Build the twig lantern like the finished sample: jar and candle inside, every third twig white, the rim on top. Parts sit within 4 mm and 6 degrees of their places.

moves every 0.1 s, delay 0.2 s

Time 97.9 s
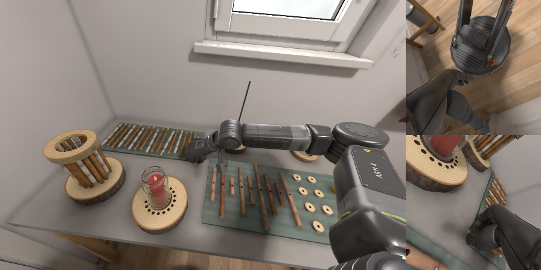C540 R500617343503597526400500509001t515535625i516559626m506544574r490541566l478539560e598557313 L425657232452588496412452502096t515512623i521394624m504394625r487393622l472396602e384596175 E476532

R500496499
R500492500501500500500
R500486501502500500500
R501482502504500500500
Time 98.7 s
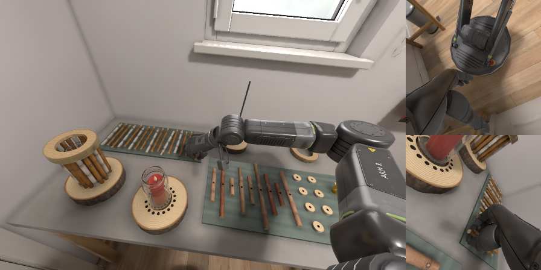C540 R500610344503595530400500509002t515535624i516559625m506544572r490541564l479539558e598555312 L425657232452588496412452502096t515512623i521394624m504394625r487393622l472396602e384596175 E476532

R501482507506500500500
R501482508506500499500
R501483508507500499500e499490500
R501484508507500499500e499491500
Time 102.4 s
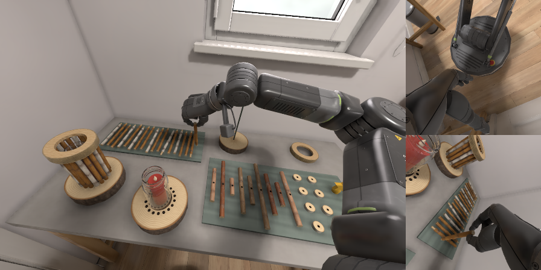C540 R497571345503590543400499509000t515536624i516558625m506544565r490541557l478541552e595540313 L425657232452588496412452502096t515512623i521394624m504394625r487393622l472396602e384596175 E476532

R491489470486500501500
R490492470486500502500
R490496467489500502500
R490499464492500501500
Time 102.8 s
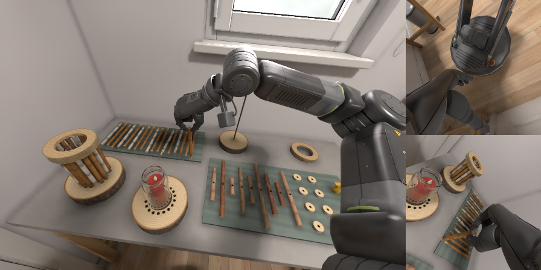C540 R493568332501597525400499510000t515536624i516558625m506545563r490542557l478542551e592537314 L425657232452588496412452502096t515512623i521394624m504394625r487393622l472396602e384596175 E476532

R491502461e493491501
R491504459498500500500
R492504464
R493504472
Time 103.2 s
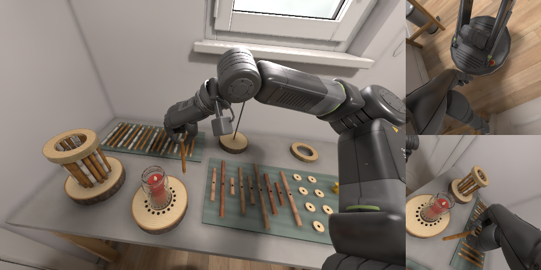C540 R489568316501598518401499510000t515536624i516558625m506545563r490542557l478542551e589534315 L425657232452588496412452502096t515512623i521394624m504394625r487393622l472396602e384596175 E476532

R496502484
hold
hold
R501499500
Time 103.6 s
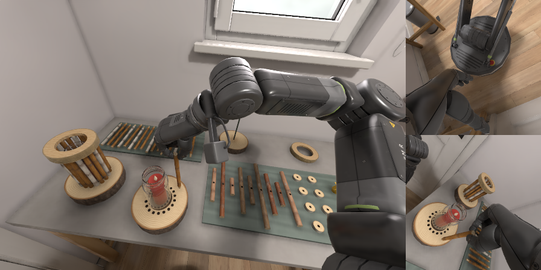C540 R487570309501598518400499510000t515536624i516558625m506545563r490542557l478542551e587533316 L425657232452588496412452502096t515512623i521394624m504394625r487393622l472396602e384596175 E476532

hold
R499500498500500501500
R495501496
R492501494500500502500
R491501493500500502500
R494501494
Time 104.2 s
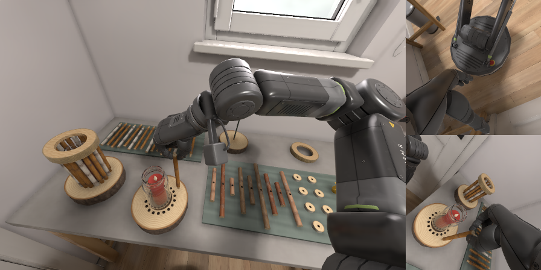C540 R486570308499598518401498510000t515536624i516558625m506545563r490542557l478542551e585533317 L425657232452588496412452502096t515512623i521394624m504394625r487393622l472396602e384596175 E476532

R497500497
hold
hold
Rt502511497r500501499
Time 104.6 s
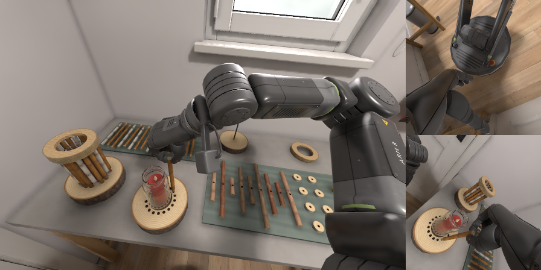C540 R483571306498598517401496510000t515536624i516558625m506545563r490542557l478542551e584533317 L425657232452588496412452502096t515512623i521394624m504394625r487393622l472396602e384596175 E476532

R501500500
hold
R501501500
R500502500
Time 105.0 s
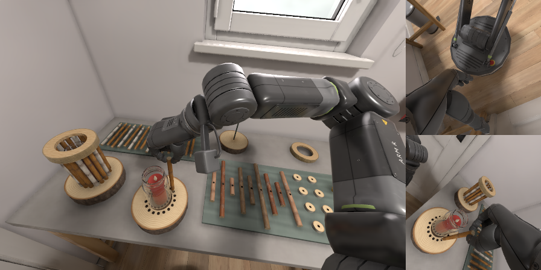C540 R483571306498598517401496510001t515536624i516558625m506545563r490543556l478542551e584533317 L425657232452588496412452502096t515512623i521394624m504394625r487393622l472396602e384596175 E476532

R500503500
R501503500
R501504499
hold
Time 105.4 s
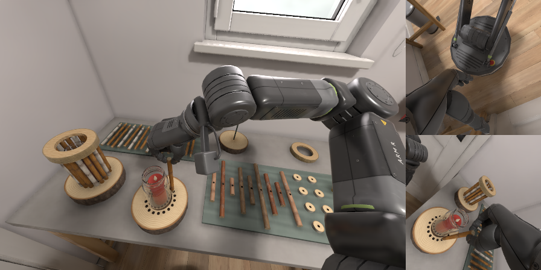C540 R483571306498598518401496510000t515536624i516558625m506545563r490543556l478542551e584533317 L425657232452588496412452502096t515512623i521394624m504394625r487393622l472396602e384596175 E476532

hold
hold
R501500500
hold
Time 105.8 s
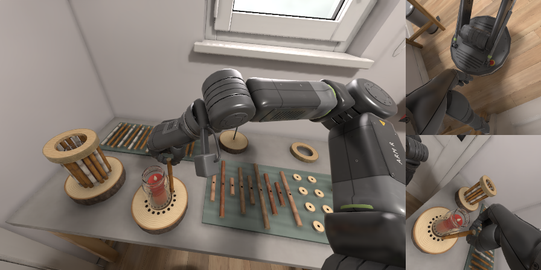C540 R483572306498598517401496510001t515536624i516558625m506545563r490543556l478542551e584534318 L425657232452588496412452502096t515512623i521394624m504394625r487393622l472396602e384596175 E476532

R501498500
R500494500
R502492502
R506492504
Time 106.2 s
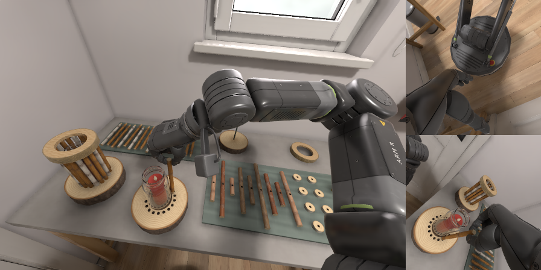C540 R483572306498598517401496510001t515536624i516558625m506545563r490543556l478542551e584533318 L425657232452588496412452502096t515512623i521394624m504394625r487393622l472396602e384596175 E476532

R511495507
R513497509e517501493
R512499508e514502494
hold
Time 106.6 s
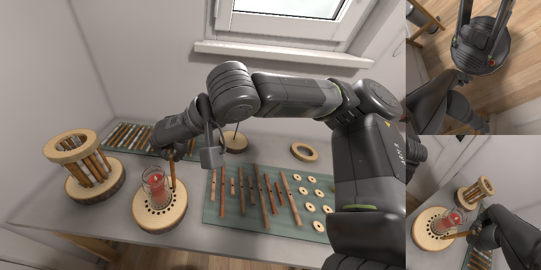C540 R486570308498598518401496510001t515536624i516558625m506545563r490543556l478542551e588534316 L425657232452588496412452502096t515512623i521394624m504394625r487393622l472396602e384596175 E476532

hold
hold
R495501496501500500500
R491502493
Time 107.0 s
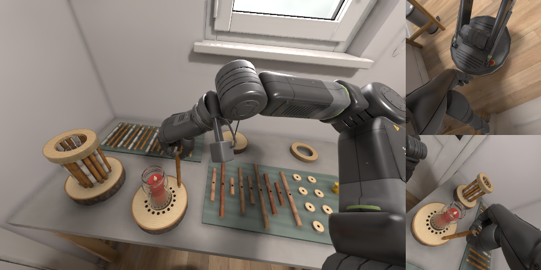C540 R488570310498598517401496510001t515536624i516558625m506545563r490543556l478542551e589534315 L425657232452588496412452502096t515512623i521394624m504394625r487393622l472396602e384596175 E476532

R488503491502500500500
R489503491
R493502494
hold
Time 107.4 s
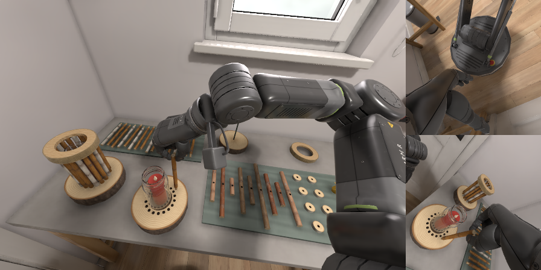C540 R484571307498598519401496510001t515536624i516558625m506545563r490543556l478542551e584533317 L425657232452588496412452502096t515512623i521394624m504394625r487393622l472396602e384596175 E476532

hold
hold
hold
hold
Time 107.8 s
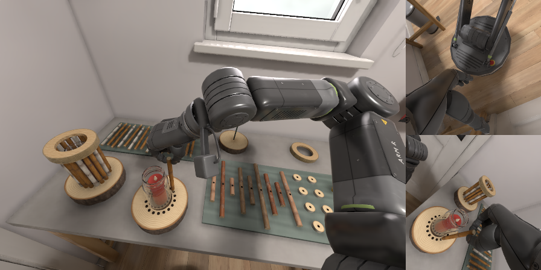C540 R483572306498598520401496510001t515536624i516558625m506545563r490543556l478542551e583533317 L425657232452588496412452502096t515512623i521394624m504394625r487393622l472396602e384596175 E476532

R501500500
R501501500
R501502500
R500503500
R500503500
hold
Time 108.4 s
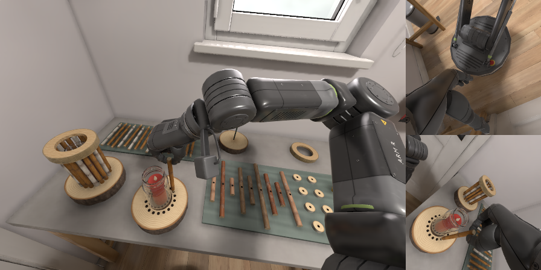C540 R483572307498598520401496510001t515536624i516558625m506545563r490543556l478542551e584533317 L425657232452588496412452502096t515512623i521394624m504394625r487393622l472396602e384596175 E476532

R501501499
hold
Rt502512496
hold
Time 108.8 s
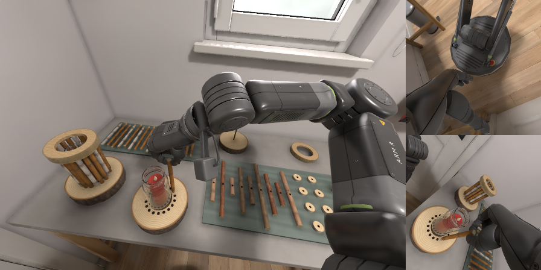C540 R483573306498598519401496510001t515536624i516558625m506545563r490543556l478542551e584534318 L425657232452588496412452502096t515512623i521394624m504394625r487393622l472396602e384596175 E476532

hold
R500500500
R500501500
R501502500
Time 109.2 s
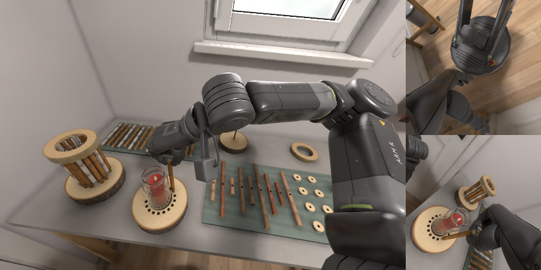C540 R483573307498598520401496510000t515536624i516558625m506545563r490543556l478542551e584534318 L425657232452588496412452502096t515512623i521394624m504394625r487393622l472396602e384596175 E476532

R501501500t501506498i501495498
Rt500499500i500499500
Ri500501500
Rt500498500i500502500
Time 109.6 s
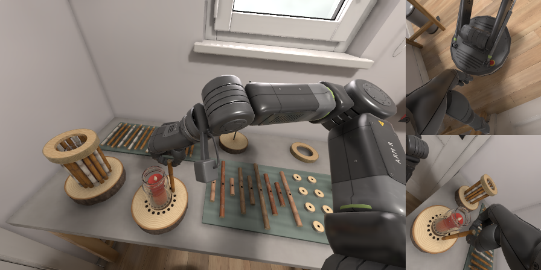C540 R483574307498598520401496510002t515535624i516559625m506545563r490543556l478542551e584534318 L425657232452588496412452502096t515512623i521394624m504394625r487393622l472396602e384596175 E476532

Rt500498500i500502500
hold
Rt500498500m500500501r500500501l500500501
Ri499501500m500498504r500498504l501498503
R500494499m500497505r500499503l501497504
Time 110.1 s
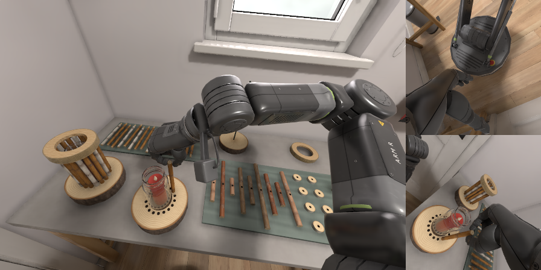C540 R483574307498598519401496510005t515533625i516561625m506545563r490543556l478542551e584534318 L425657232452588496412452502096t515512623i521394624m504394625r487393622l472396602e384596175 E476532

R501485499i499501500m500500505r500498506l500499504
R502479505501500500500m500500504r500499505l500499502
R503481514503500499500r500500504l500500502
R506488528505501499500m500500502r500500502e507498496
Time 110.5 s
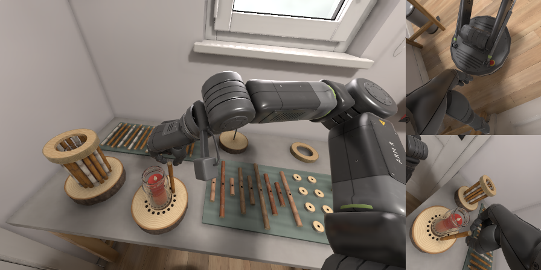C540 R483571307498598520401496510006t515532624i515562625m506543568r490541561l478540555e584532317 L425657232452588496412452502096t515512623i521394624m504394625r487393622l472396602e384596175 E476532

R508496542507501498500m500500502r500500502l501500502e509503497
R510505552507501498500m500500502r500500502e512510498
R511512555508501498500m500500502r500500502l500500502e510512500
R511520553508501498500m500500502l500500502
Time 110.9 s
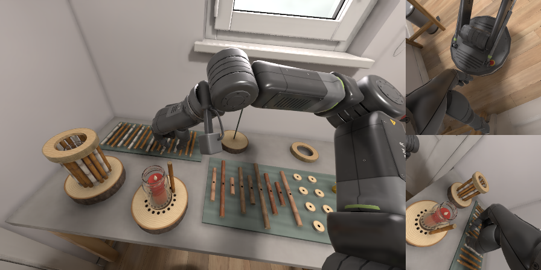C540 R486567320500596527401497511006t515532624i515562625m507543571r490540565l479539557e587533316 L425657232452588496412452502096t515512623i521394624m504394625r487393622l472396602e384595175 E476532

R510525550509501499500m500500502
R510530548509501499500
R510531546509501498500
R509531546509501498500
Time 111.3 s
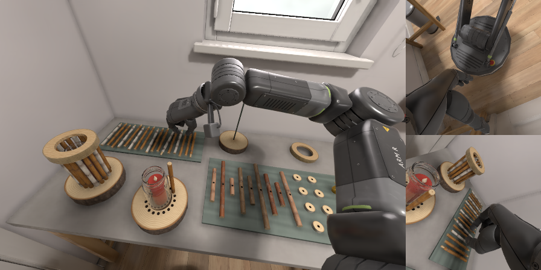C540 R489576341503593537401498512006t515532624i515562625m507543573r490540566l478539559e590540316 L425657232452588496412452502096t515512623i521394624m504394625r487393622l472396602e384596175 E476532

R509532547508501498500e500513502
R510533547508502499500
R510532546509502499500
R509534544509501498500
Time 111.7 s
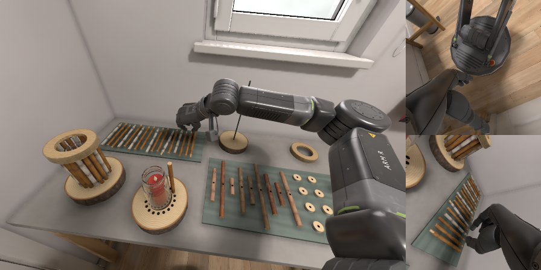C540 R493589361506588547401500513006t515532624i515562625m507543574r490540566l478539560e590546317 L425657232452588496412452502096t515512623i521394624m504394625r487393622l472396602e384596175 E476532

R508534542509501498500
R506534532506501499500
R504531518503500500500
R501522507
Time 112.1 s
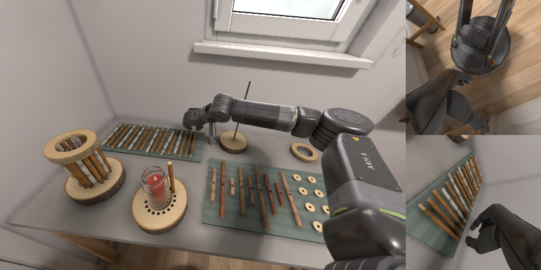C540 R497603379509582556401501515006t515532624i515562625m507543574r490540566l478539560e587553319 L425657232452588496412452502096t515512623i521394624m504394625r487393622l472396602e384596175 E476532

hold
R500501499
hold
hold
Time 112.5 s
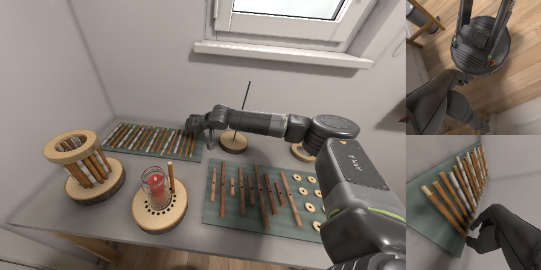C540 R497610382509581557401500515006t515532624i515562625m507543574r490540566l478539560e586556319 L425657232452588496412452502096t515512623i521394624m504394625r487393622l472396602e384596175 E476532

hold
hold
R500497499
hold
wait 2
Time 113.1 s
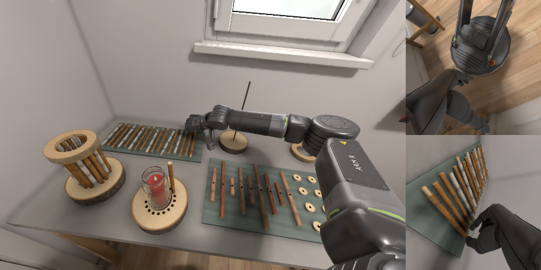C540 R497610382509581558401500515006t515532624i515562625m507543574r490540566l478539560e586556319 L425657232452588496412452502096t515512623i521394624m504394625r487393622l472396602e384596175 E476532

R501506503e498499501
R502513507
R502513506
R503508503
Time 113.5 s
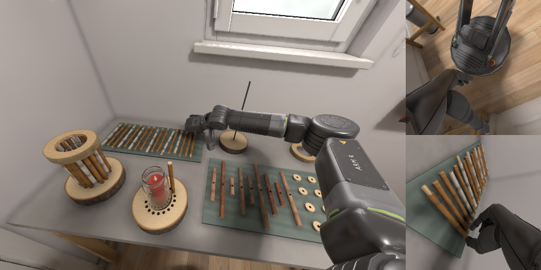C540 R497612383509581558401500515006t515532624i515562625m507543574r490540566l478539560e585556320 L425657232452588496412452502096t515512623i521394624m504394625r487393622l472396602e384596175 E476532

R503504500
R504504499
R503502499
hold
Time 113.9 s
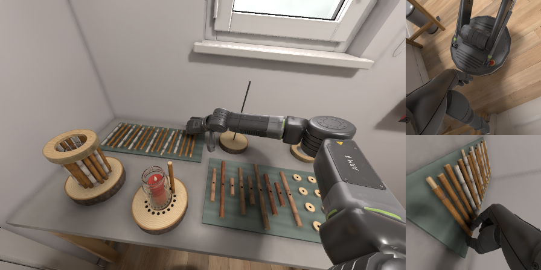C540 R498615384509581558401500515006t515532624i515562625m507543574r490540566l478539560e585557319 L425657232452588496412452502096t515512623i521394624m504394625r487393622l472396602e384596175 E476532

hold
Rt500503500i500497500
R501499499t500505500i501495500
Rt500505500
Rt500505500i501495500
